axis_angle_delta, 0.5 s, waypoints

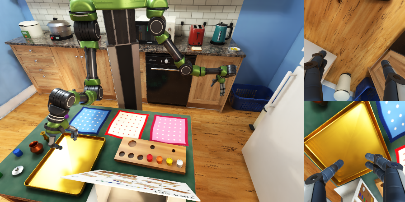R 562 -415 926, 0 1 -100, -61 79 0, 52, tips 0 -35 145, 12 34 146, -12 34 147. L 253 740 772, 0 0 -100, -100 0 0, 126, tips 0 75 145, 12 -74 147, -12 -74 147. Base. Camera 1105 -161 1534, -74 25 -63, 32 95 0

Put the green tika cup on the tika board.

right position: -1.1 -13.9 0.2; rotation: -0.04 0.00 -1.00 11.7; gripper: 5.2; thumb: 0.0 0.0 0.0; index: 0.0 0.0 0.0; middle: 0.0 0.0 0.0
left position: 0.0 0.0 0.0; rotation: 0.35 0.93 -0.07 0.1
base: 0.0 0.0 0.0
